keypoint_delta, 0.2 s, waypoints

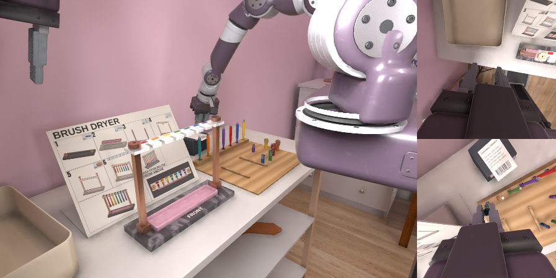R -35 308 1004, -20 91 36, 87 -1 49, 15. L -277 40 390, -26 96 4, 68 16 71, 42. Base. Camera 486, 0 35 94, 100 1 0

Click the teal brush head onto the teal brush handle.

R496505502510500506482500492 L500500500 B500500500
